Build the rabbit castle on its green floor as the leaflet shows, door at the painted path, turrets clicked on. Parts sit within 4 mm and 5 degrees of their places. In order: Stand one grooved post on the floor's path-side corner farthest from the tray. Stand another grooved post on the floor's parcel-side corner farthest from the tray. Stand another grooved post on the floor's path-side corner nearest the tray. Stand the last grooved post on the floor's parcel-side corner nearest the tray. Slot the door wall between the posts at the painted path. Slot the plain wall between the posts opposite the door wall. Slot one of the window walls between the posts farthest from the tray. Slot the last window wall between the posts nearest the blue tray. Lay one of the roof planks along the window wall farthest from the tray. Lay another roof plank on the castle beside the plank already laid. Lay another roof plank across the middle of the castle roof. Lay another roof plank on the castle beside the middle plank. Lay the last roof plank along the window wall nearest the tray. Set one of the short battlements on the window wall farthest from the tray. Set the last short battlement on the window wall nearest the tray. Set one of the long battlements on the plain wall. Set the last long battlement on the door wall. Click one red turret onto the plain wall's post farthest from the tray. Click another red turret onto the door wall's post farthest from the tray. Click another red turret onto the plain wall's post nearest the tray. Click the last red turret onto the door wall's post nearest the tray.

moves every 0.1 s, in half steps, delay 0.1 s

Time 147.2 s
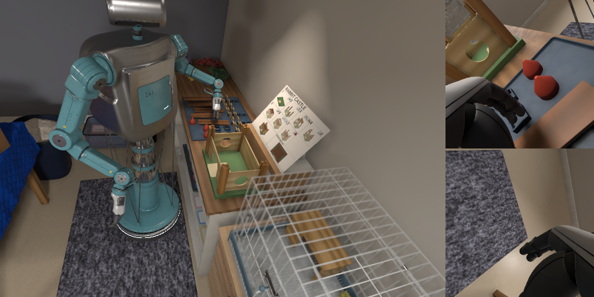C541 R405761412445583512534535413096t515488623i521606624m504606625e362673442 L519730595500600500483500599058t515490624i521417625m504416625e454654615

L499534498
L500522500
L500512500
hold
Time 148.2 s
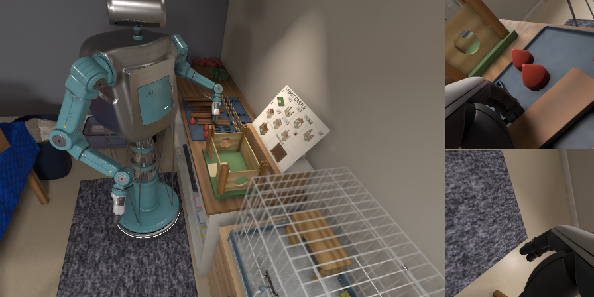C541 R405761412445583512534535413096t515488623i521606624m504606625e362673442 L519738595500600501483499599058t515490624i521417625m504417625e457657612

Lt501490499i500505499m500502499
Lt502478496i500512498m500505498
Lt503466491i499521496m500510497
Lt503467491i499522496m500511498
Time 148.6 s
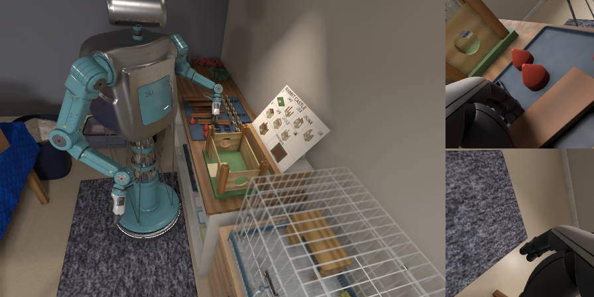C541 R405761412445583512534535413096t515488623i521606624m504606625e362673442 L519738595500600501483499599048t515483624i521421625m504420625e457657612

Lt503466491i499525495m500514498
hold
Lt503466490
Lm500512497
L500498500
L500488500
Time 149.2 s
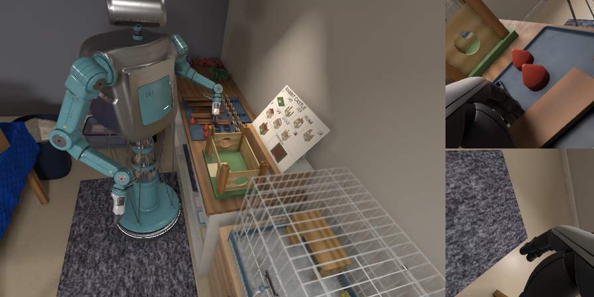C541 R405761412445583512534535413096t515488623i521606624m504606625e362673442 L519738595500600501483499599046t515483624i521422625m504422625e457657612

L500474500
L500454500
L499436498
L503422489
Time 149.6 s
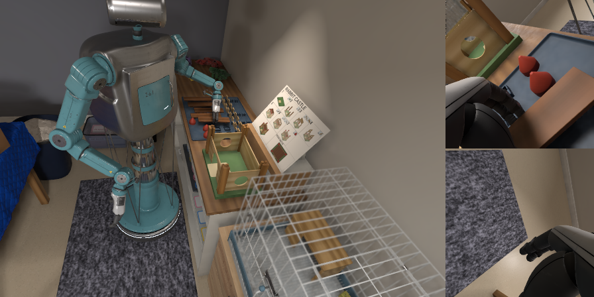C541 R405761412445583512534535413096t515488623i521606624m504606625e362673442 L519730595500600501483499599046t515483624i521422625m504422625e455654614

L506416475497498499500
L511418453496498500500
L516424431496498500500
L524428413494500499500
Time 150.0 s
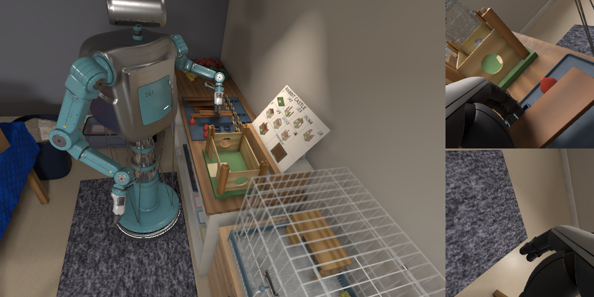C541 R405761412445583512534535413096t515488623i521606624m504606625e362673442 L521713587500600500482500598046t515483624i521422625m504422625e451648619

L526432402493500500500
L526432394493498500500t502465490m501512497
L525432395493498500500
L525432395492498498500
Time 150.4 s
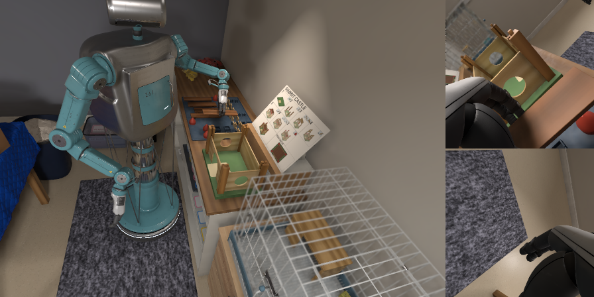C541 R405761412445583512534535413096t515488623i521606624m504606625e362673442 L526698566501600496481504598046t515483624i521422625m504422625e458648619

L526432394492498498500e572492495
L526434394493498500500
L527440392493498500500t502466490i500522495
L528450389492498498500
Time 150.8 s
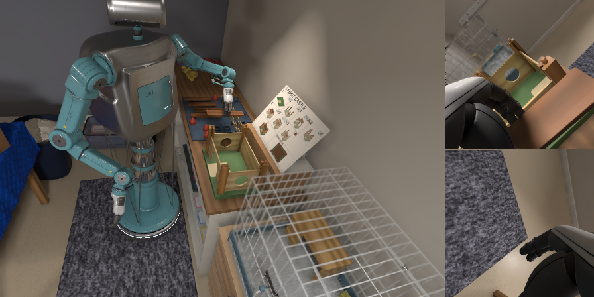C541 R405761412445583512534535413096t515488623i521606624m504606625e362673442 L531683543501600492480508598046t514483624i521422625m504422625e474646618

L528462386492498498500e592502455
L531476382492498498500e583526432
L531488380492498498500e570546412
L532504377491498496500
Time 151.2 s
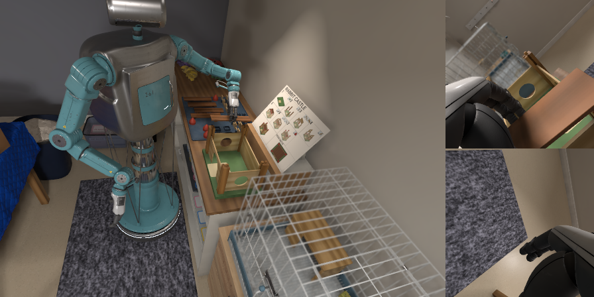C541 R405760412445583512534535413096t515488623i521606624m504606625e362673442 L538676518503599487479513597046t513483624i522423625m505422625e494646608

L530518378491498496500t504467491m500512497
L530534381492498498500
L528546382492498498500
L527552384492498498500
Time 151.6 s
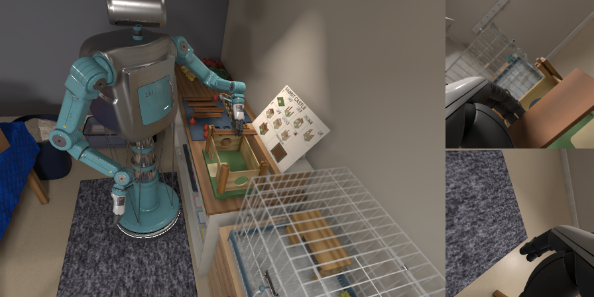C541 R405761412445583512534535413096t515488623i521606624m504606625e362673442 L544681492504598482477518596046t514483624i522423625m505422625e504657586

L527554387493498497500
L525552395493498497500
L520546407493498497500
L515534432
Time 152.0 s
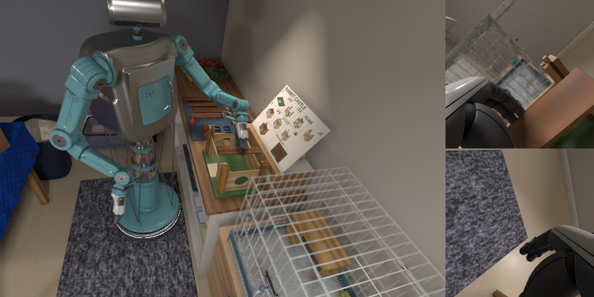C541 R405761412445583512534535413096t515488623i521606624m504606625e362673442 L550692469505597477476523594046t514483624i522423625m505422625e506663564

L509524457t505467491i498522495
L504514479499500498500
hold
hold
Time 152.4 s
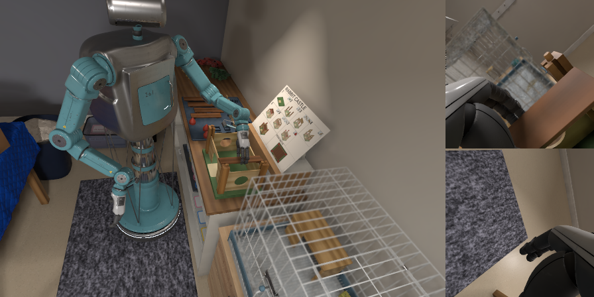C541 R405761412445583512534535413096t515488623i521606624m504606625e362673442 L551696460506597476476525594046t515484624i521422625m504422625e506664554

L500500500t503466490
hold
L502502496
L502504492499500498500
L501506490
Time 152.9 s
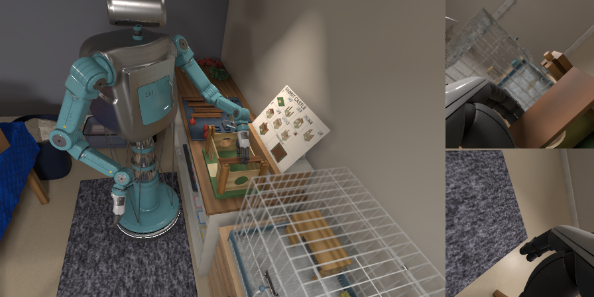C541 R405761412445583512534535413096t515488623i521606624m504606625e362673442 L552696460506597476476525594046t516484624i521422625m504422625e506664554

L502506492
L502504492499502498500
L502504492
L501506494
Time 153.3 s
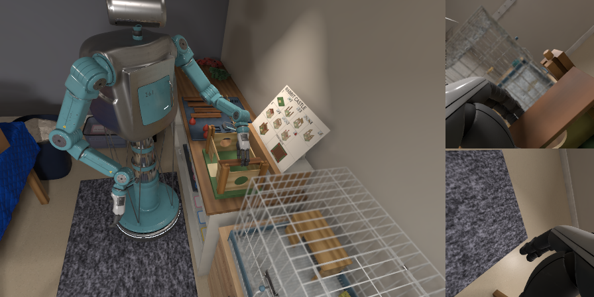C541 R405761412445583512534535413096t515488623i521606624m504606625e362673442 L552697458507597475477526594046t516483624i521422625m504422625e506664552

L499510498
L500512500
L500512500
hold
